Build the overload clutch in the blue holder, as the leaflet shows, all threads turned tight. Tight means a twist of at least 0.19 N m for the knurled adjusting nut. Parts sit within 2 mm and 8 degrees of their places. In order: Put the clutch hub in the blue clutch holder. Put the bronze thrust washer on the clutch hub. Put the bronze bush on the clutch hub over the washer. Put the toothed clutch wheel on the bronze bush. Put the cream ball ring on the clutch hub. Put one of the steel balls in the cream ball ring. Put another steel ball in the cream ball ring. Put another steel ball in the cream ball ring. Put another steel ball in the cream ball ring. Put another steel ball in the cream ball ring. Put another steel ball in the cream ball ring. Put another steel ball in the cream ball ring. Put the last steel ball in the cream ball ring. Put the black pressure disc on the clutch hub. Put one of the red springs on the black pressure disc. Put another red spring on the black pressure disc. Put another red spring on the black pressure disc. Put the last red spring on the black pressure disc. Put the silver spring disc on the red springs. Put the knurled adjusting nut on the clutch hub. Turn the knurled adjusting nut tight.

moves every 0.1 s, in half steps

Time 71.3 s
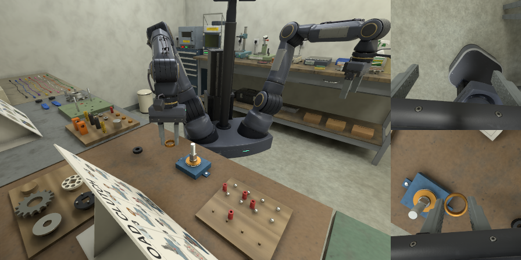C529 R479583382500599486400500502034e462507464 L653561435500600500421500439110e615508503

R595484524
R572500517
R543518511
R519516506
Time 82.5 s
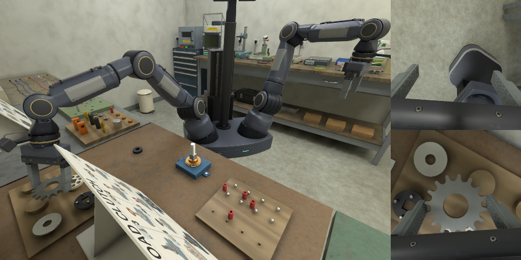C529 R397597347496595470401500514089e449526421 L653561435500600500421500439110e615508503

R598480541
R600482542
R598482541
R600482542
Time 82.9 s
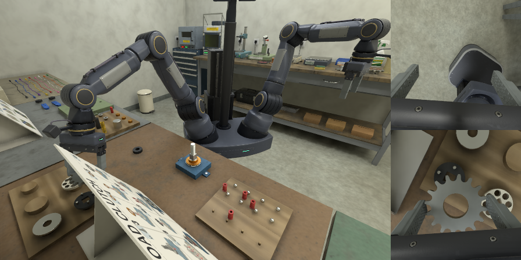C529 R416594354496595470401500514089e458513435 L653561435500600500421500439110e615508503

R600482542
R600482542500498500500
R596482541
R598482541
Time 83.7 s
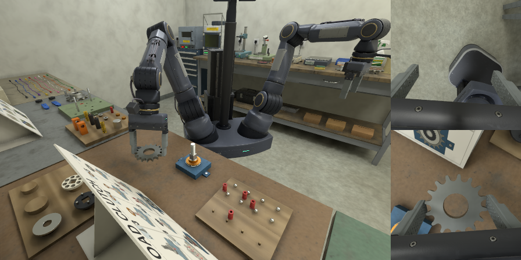C529 R463587373495595469401500513089e463506464 L653561435500600500421500439110e615508503

R598484541
R598482541
R596482539
R594484538
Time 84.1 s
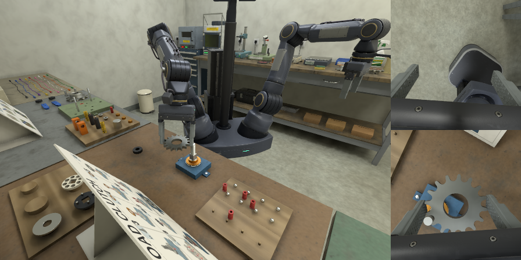C529 R484583382495595469401500514089e461507470 L653561435500600500421500439110e615508503

R581494533
R557512522
R528518512
R511508504
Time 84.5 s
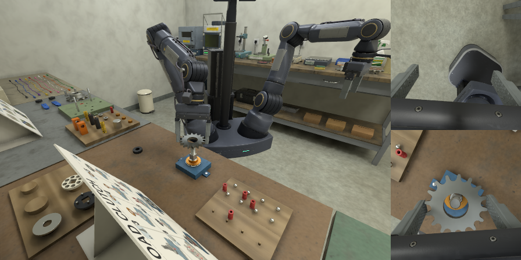C529 R495586386496595470401500513089e460508469 L653561435500600500421500439110e615508503

hold
R500498500
hold
hold
R498500502
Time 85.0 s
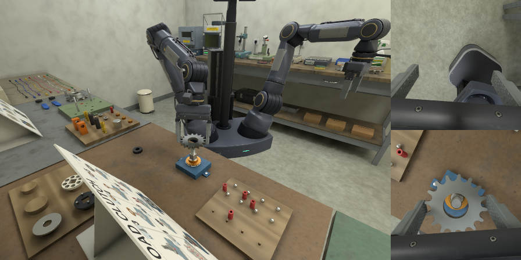C529 R495586386496595470401500513089e460507469 L653561435500600500421500439110e615508503

R498502502
R500506502
R500518502502500500500
R500532502
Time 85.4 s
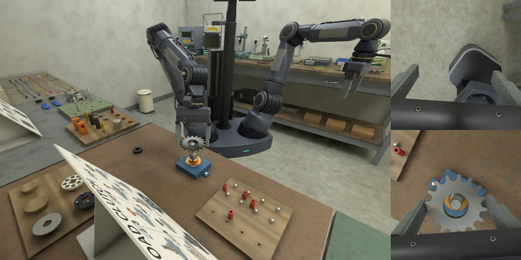C529 R495589386496595470401500513089e461507468 L653561435500600500421500439110e615508503

R500542502
R500544502
R500542502
R500538502
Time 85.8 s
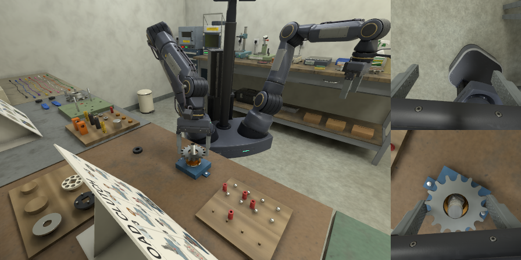C529 R495598386496596471401500513089e462507463 L653561435500600500421500439110e615508503

R500528500
R500518502
R500512502
R498508502
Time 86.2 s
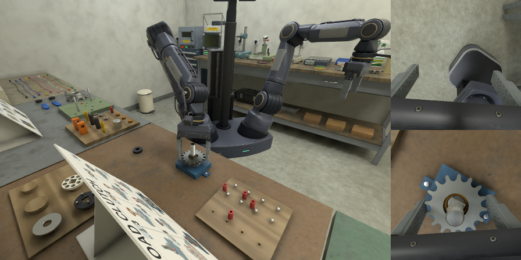C529 R495604386496595471401500513089e463506460 L653561435500600500421500439110e615508503

R498506502
R500508502
R500506500
hold
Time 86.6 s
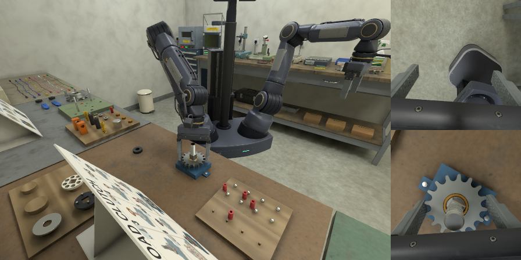C529 R495605386496595471401500513089e463506459 L653561435500600500421500439110e615508503

R500498502
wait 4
R498500502
hold
hold
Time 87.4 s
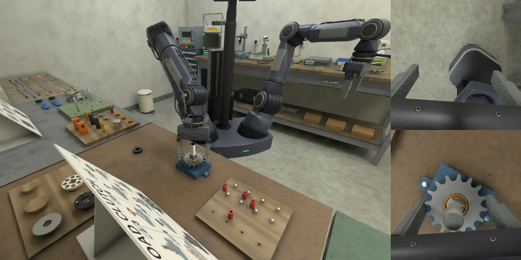C529 R495605386496595470401500513089e463506459 L653561435500600500421500439110e615508503

R498502502500500500515
hold
hold
hold
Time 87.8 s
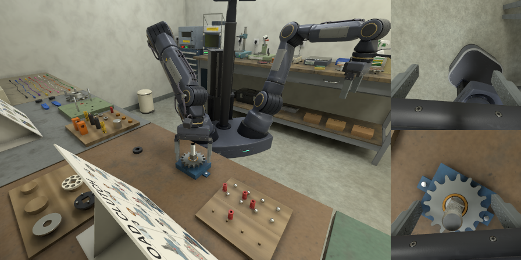C529 R495606386496595470401500513104e463506459 L653561435500600500421500439110e615508503

R500498500
hold
R500484500
R500458502
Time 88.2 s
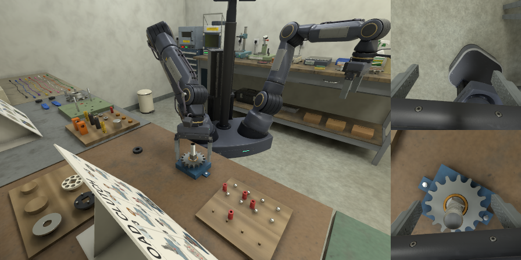C529 R495603386496595470401500513104e463506460 L653561435500600500421500439110e615508503

R500432502
R498418502
R490414498
R475416495502500500500
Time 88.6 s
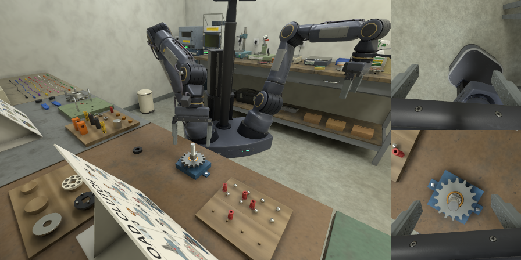C529 R493585385496595470401500513104e461507468 L653561435500600500421500439110e615508503

R449438489506502499500
R422470481509502498500
R405496476508500500500
R399514475508500500500
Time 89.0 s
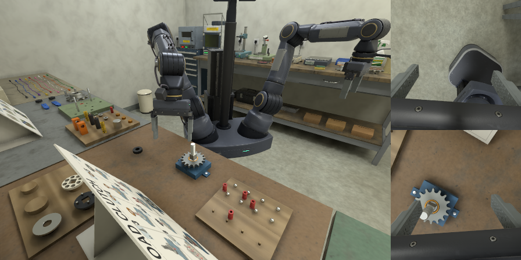C529 R476580381497597476401500514104e461507470 L653561435500600500421500439110e615508503

R399522475508500500500
R399524475508500500500
R397524476508502500500
R397524476508502500500
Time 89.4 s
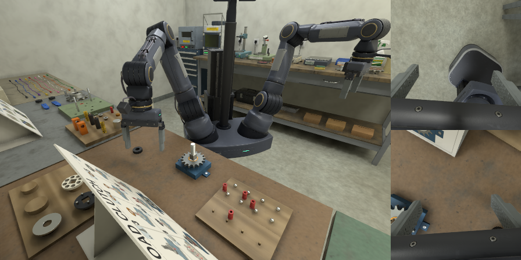C529 R453585375498599483401500514104e463506462 L653561435500600500421500439110e615508503

R399524476508500500500
R399522476508500500500
R399522476508500500500
R399522476508500500500
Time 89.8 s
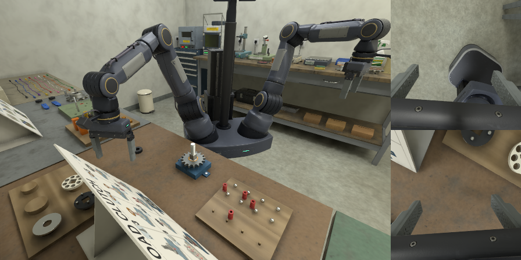C529 R430591370499600490401501514104e462508446 L653561435500600500421500439110e615508503

R399524475508500500500
R401522475508502500500
R399522476508502500500
R398522478508500500500
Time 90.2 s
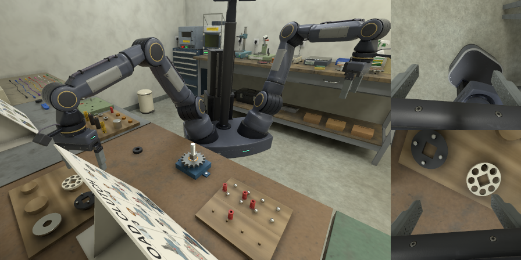C529 R408596364500600497401501515104e456517428 L653561435500600500421500439110e615508503

R414526482506500501500
R444534486504500501500
R473528494
hold
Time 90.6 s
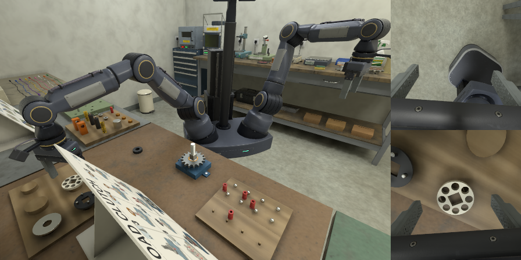C529 R397602361501600500401501515104e449528418 L653561435500600500421500439110e615508503

hold
hold
hold
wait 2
R502496500
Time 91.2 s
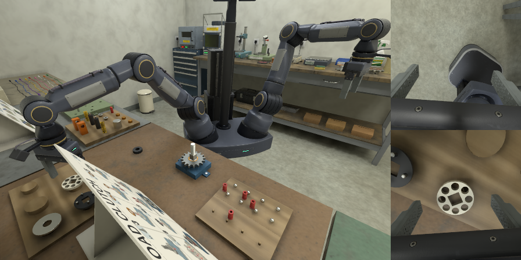C529 R397602361500600500401500515104e449528418 L653561435500600500421500439110e615508503

hold
hold
hold
R501510504500500500473
R501522504
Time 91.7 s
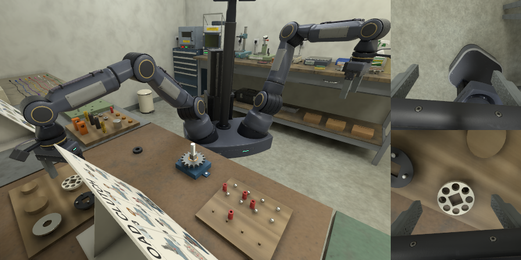C529 R398603361500600500401500515104e449528418 L653561435500600500421500439110e615508503

R502524502
R502518502
R500510502
R500502502
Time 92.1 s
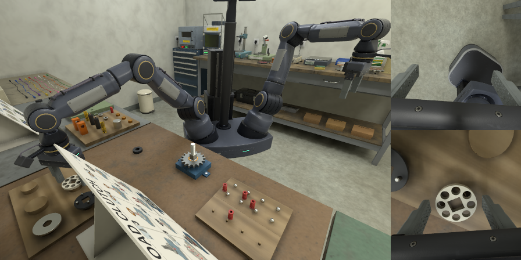C529 R398607362500600500401500515077e449529417 L653561435500600500421500439110e615508503

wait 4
R502498502500500500477
hold
hold
R500498502
hold
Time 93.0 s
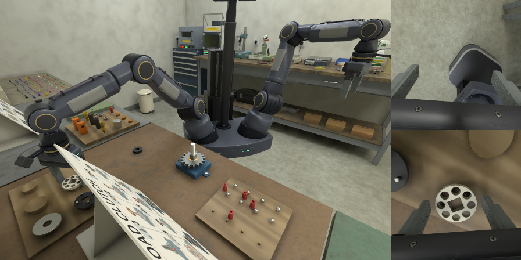C529 R398607362500600500401500515075e449529417 L653561435500600500421500439110e615508503

hold
hold
hold
R503484503
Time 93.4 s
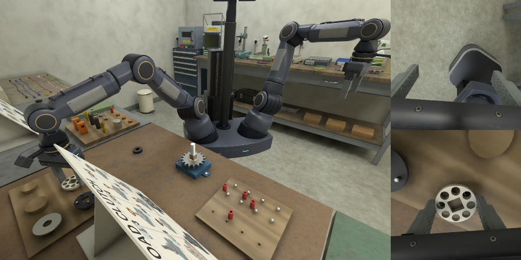C529 R398607362500600500401500515060e449529417 L653561435500600500421500439110e615508503

R511456504500498500500
R534444511500494500500
R567450520500486500500
R593464526500482500500
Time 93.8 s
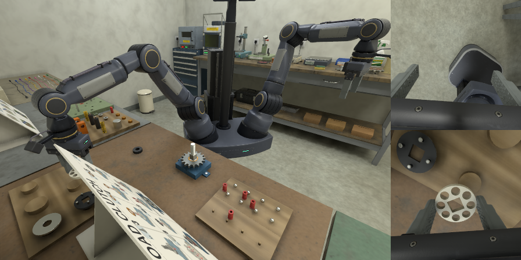C529 R408597364500600500400500507060e454522423 L653561435500600500421500439110e615508503

R602474528502480500500
R602480528502478500500
R604480528500478498500
R604480528500480498500
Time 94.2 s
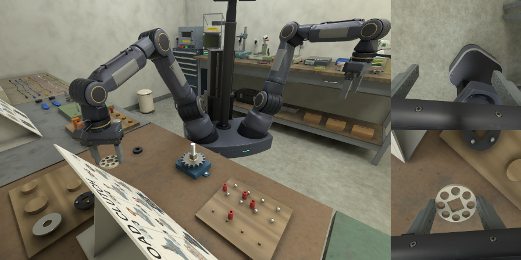C529 R431593370500600500400500491060e461512437 L653561435500600500421500439110e615508503

R606480529500480500500
R604480528500478500500
R602480528500478498500
R604480528500480498500
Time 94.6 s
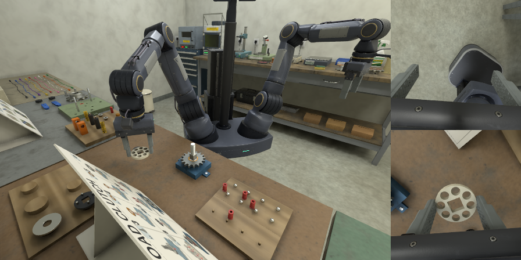C529 R452589375499600500403499477060e464507449 L653561435500600500421500439110e615508503

R602480528500480498500
R602480528500478500500
R602480528500480500500
R604480528502480498500
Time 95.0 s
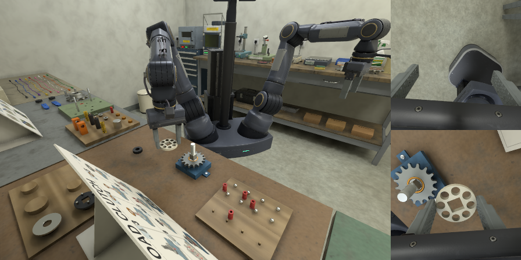C529 R477584382499600500408499460060e463506456 L653561435500600500421500439110e615508503

R604480528502478498500
R587492523500482498500
R558512516500488498500
R532518511
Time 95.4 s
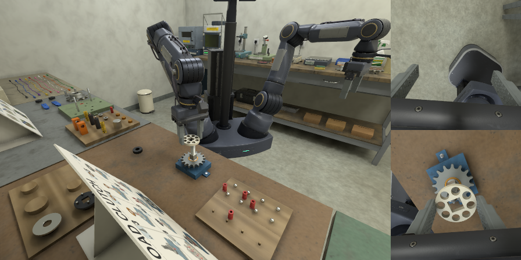C529 R494584386500600501414500450060e464506456 L653561435500600500421500439110e615508503

R511508504500498500500
hold
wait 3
R498500500
R498502500
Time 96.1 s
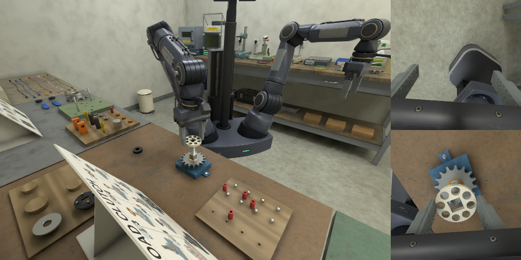C529 R495585386500600500414500449060e464506455 L653561435500600500421500439110e615508503

hold
hold
hold
R500500502498500500500
R500502502
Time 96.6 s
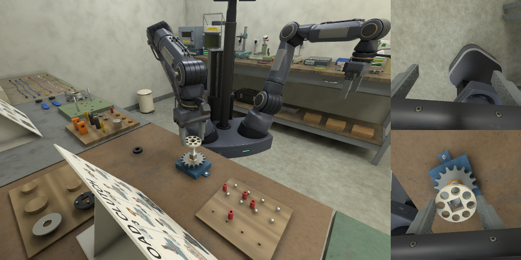C529 R495585387500600500414500449060e464506455 L653561435500600500421500439110e615508503

R500502502498498498500
R500504502
R500510502500500500500
R500514502
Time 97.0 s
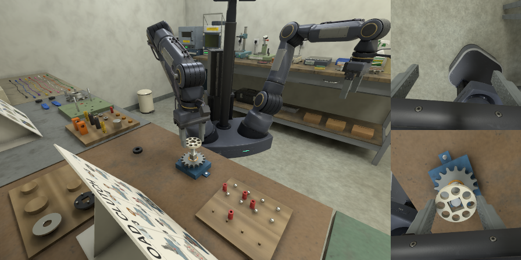C529 R495587387500600500414500449060e464506455 L653561435500600500421500439110e615508503

R498522502
R498530502
R500532502
R500532502
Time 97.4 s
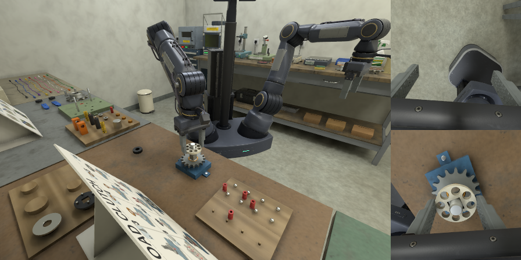C529 R495594387500600500414500449060e465506453 L653561435500600500421500439110e615508503

R498526502
R500518502
R500516502
R500518502
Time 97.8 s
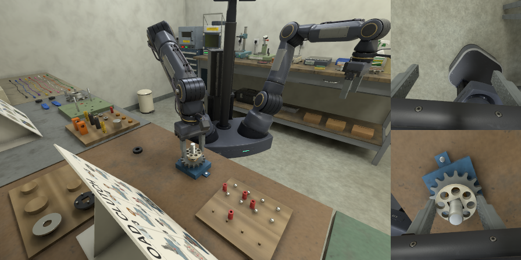C529 R495598386500600499414500449060e465506451 L653561435500600500421500439110e615508503

R498520502
R498518502
R498512502
R499508504
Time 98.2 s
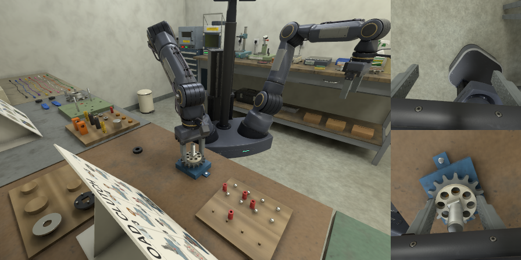C529 R495602386500600500414500449060e466506450 L653561435500600500421500439110e615508503

R499506504
R498502502
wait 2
R500498502500500500515
hold
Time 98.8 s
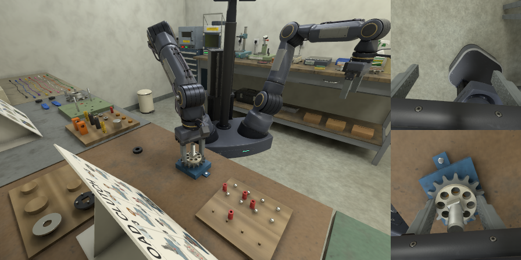C529 R495602386500600500414500449060e466507449 L653561435500600500421500439110e615508503

hold
R498500502
hold
hold
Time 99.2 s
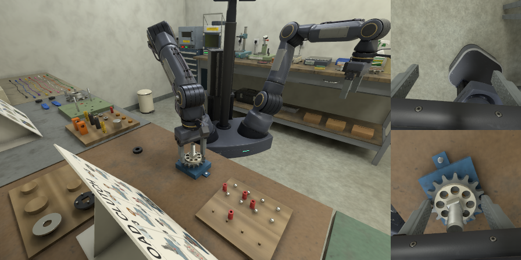C529 R495602387500600500414500449075e466506449 L653561435500600500421500439110e615508503

R502484502
R502460500
R515450487
R539456469500496500500
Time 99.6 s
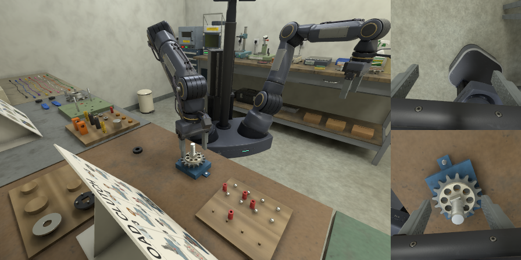C529 R497594384500600500414500448075e465506451 L653561435500600500421500439110e615508503

R559474453500494500500
R569500445500494500500
R576514440500494500500
R576520439500494500500
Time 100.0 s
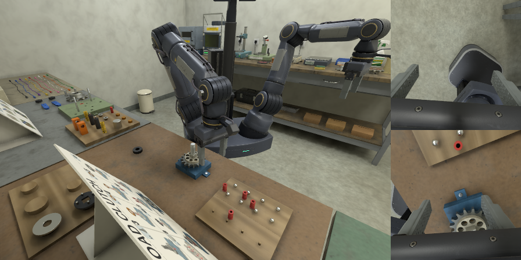C529 R513595372500600500417500444075e473508436 L653561435500600500421500439110e615508503

R572520442500494500500
R573518444498494500500
R561522454498494500500
R539530469
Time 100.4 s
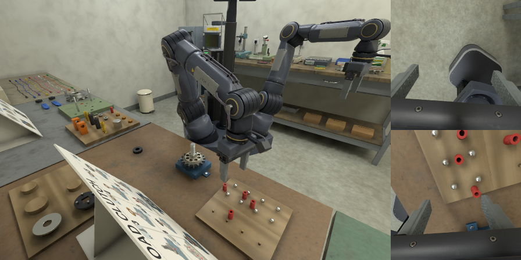C529 R528600360499600500420500441075e483513420 L653561435500600500421500439110e615508503

R515528487
hold
hold
R498498502
